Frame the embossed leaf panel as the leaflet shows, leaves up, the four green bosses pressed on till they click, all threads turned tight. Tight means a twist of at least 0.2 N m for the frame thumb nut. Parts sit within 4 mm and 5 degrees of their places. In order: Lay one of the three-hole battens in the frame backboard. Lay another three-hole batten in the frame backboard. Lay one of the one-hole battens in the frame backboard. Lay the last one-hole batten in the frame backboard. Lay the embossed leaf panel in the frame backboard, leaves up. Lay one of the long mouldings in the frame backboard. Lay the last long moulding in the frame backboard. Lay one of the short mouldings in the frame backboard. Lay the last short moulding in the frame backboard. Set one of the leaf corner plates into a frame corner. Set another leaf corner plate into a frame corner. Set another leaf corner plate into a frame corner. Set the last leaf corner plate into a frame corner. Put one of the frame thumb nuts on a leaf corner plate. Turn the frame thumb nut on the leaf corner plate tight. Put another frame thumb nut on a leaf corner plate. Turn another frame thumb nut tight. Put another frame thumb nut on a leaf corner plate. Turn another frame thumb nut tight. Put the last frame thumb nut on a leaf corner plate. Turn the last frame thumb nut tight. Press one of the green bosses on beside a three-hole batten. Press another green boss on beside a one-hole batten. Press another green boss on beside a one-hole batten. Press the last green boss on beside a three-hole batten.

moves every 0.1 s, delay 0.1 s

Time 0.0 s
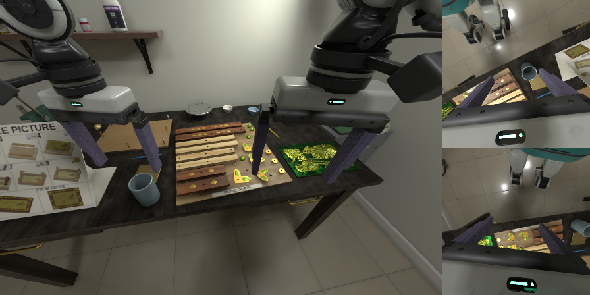C540 R534558299500600500401500513128e603503271 L446564311500600500401500513128e385493267

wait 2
L498499501
L495498501501499500500
L491497502501498499500
L487497503501498499500e493502490
L484497504502497499500e492501487
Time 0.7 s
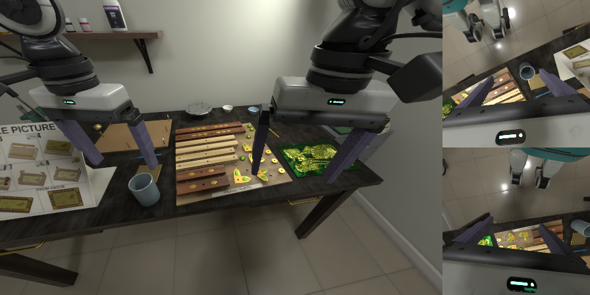C540 R534558299500600500401500513128e603503271 L443563312501600501401501511128e383494266

L483495503502497498500e490504486
L480495503502497498500e488507485
L478496503502497498500e487509483
L477497502502497497500e487512482
L476498501501497496500e486514482
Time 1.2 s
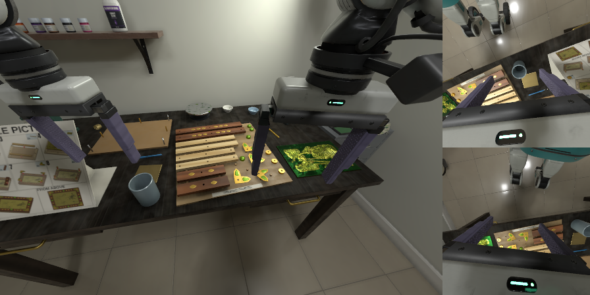C540 R534558299500600500401500513128e603503271 L432561313505600505400505506128e377497257

L476499500501497495500e485517482
L478501499502498495500e486520483
L481504499501499495500e486523485
L484507499501500494500e488525488
L487509499501502493500e489528491
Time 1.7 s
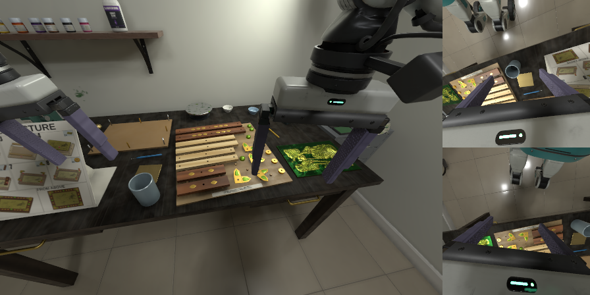C540 R534558299499600500401499513128e603503271 L419562313518598509402518503128e367512246

L492511498500503492500e490531494
L497512500500505492500e492531498
L502513501501507492500e495531503
L508514501501509493500e496533507
L514514503501511493500e500530514
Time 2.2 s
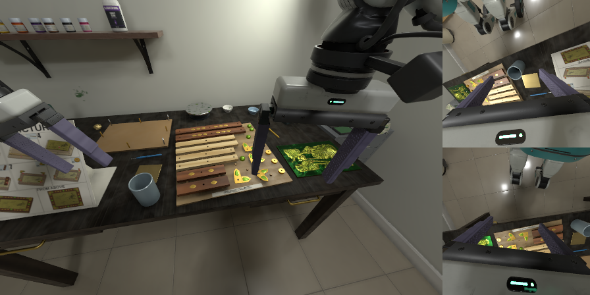C540 R534558299499600500401499513128e603503271 L419568313534594507407533515128e363530246

L518513504501513494500e501530519
Re499499500 L522512505501515495500e505528523
L526509506502516496500e508523528
L530506506503518497500e510519530
L531504506504519498500e513514532
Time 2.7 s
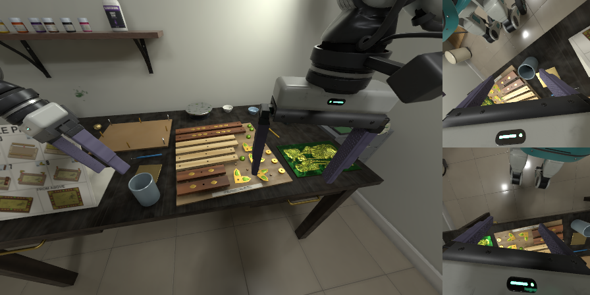C540 R534558299500600500401500513128e603502271 L432574316544590498419540542128e366544260

L530502505504519500500e515508533
L530500505504519502500e516501533
L528499504505519503500e516497530
L526497504506518504500e517495529
L523496504506517506500e518490528
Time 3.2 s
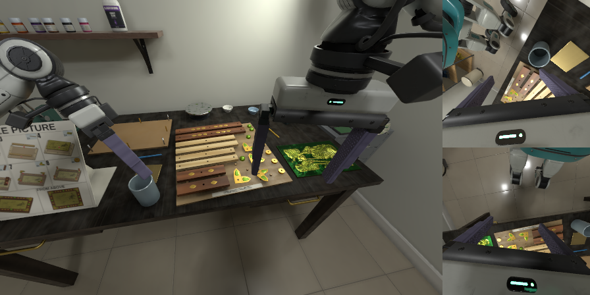C540 R534557299500600500401500514128e603502271 L448574319537592490439532572128e375545278

L521495503505517507500e518486526
L519495503505516507500e518483523
L515495503506514508500e517483520
L512494503506513508500e517482516
L510494503505512508500e517481515
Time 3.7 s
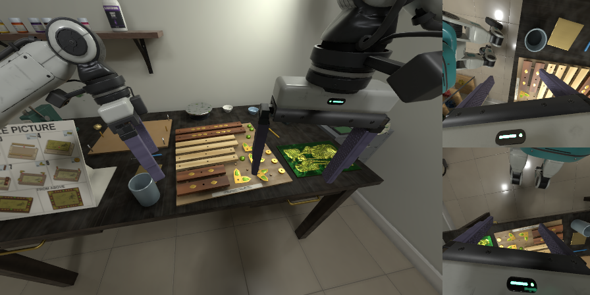C540 R534558299500600500401500513128e603502271 L457571320520598492460516590128e386536290

L507494503505510508500e515482512
L505494503505509508500e513481509
L504495503504508507500e511483507
L503496503503506506500e509486505
L502496503503504505500e508489504
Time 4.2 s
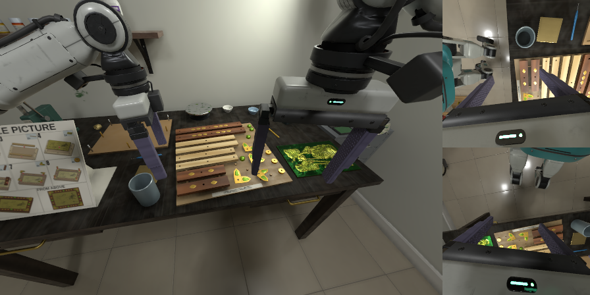C540 R534558299500600500401500513128e603502271 L460568322504600497474504596128e393526295

L501496502502503504500e506492503
L501498501501502502500e503494501
L500499500501501501500
hold
L500500500
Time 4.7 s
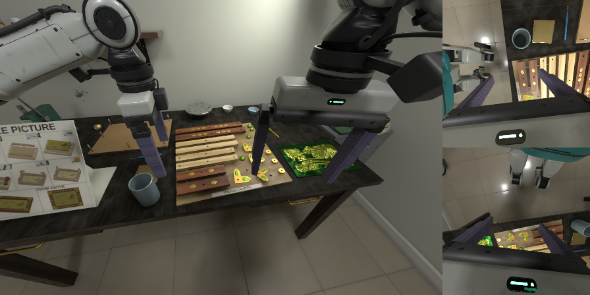C540 R534558299500600500401500513128e603502271 L461567323500600500477500597128e395523296

hold
hold
R501511505501503505500 L505507508500500500460e504496502
R502522510502507510500 L510516518500500500460e508497505
R504527514504511514500 L516524527500500500460e515505511
R503529516506513517500 L519530532e521510515
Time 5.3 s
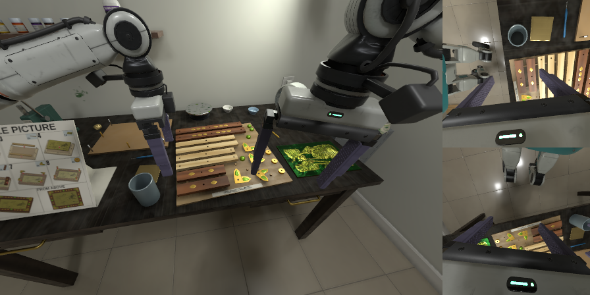C540 R535566303486599504404486523128e611509268 L465574330500600499477500597112e399524299

R502528516507513519500 L521534536501500500460e525512516
R503527516508513518500 L522535538501500500460e528514516
R504528518508513517500 L522536539501500499467e530514515
R504529518509513517500 L522536539
R505528516507510513500 L521535538501500500500
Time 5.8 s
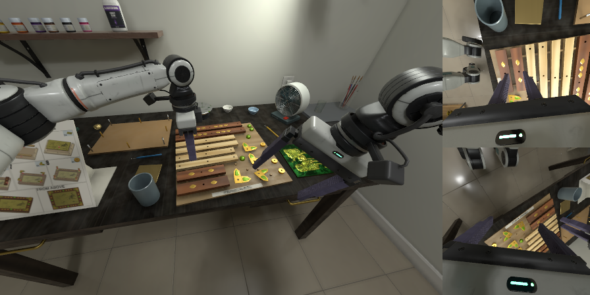C540 R536581312458587526423451541128e627527253 L477593351500600499477501597038e416531308

R505523513505506507500 L521532536
R503514507503503503500 L517527530
L512521522
R500500500 L507511512
hold
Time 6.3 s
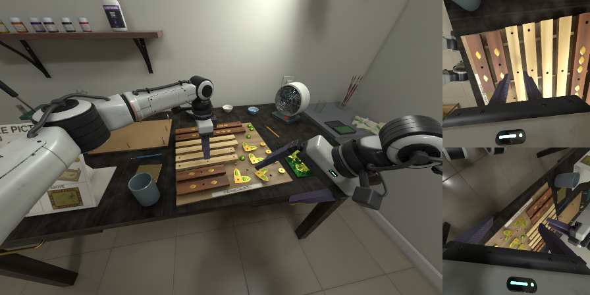C540 R538588316453582532429443542128e629532249 L484606364500600499477501597038e432538311

hold
hold
L501510502
L501521503
L501523501
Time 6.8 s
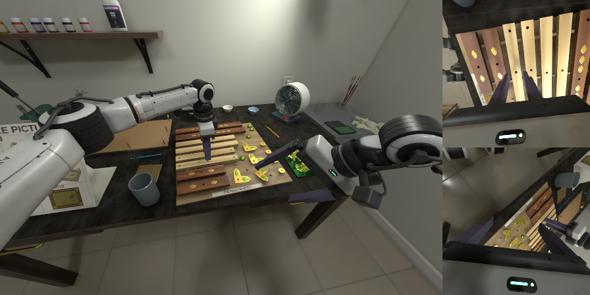C540 R538588316454582532429444542128e629532249 L485610365500600500477500597038e433540311

L501519500
L500516500
L500514501
L500508501
hold
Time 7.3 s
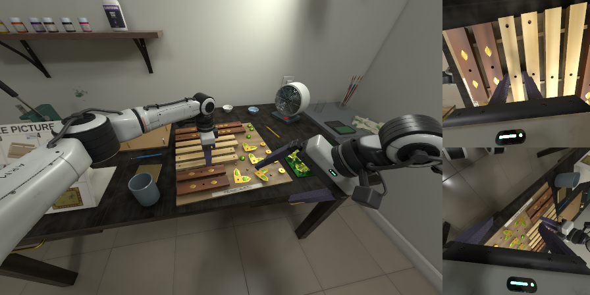C540 R538588316454582532429444542128e629532249 L485618365500600500477500597038e434544311

hold
L499500500500500500462
hold
hold
hold
hold
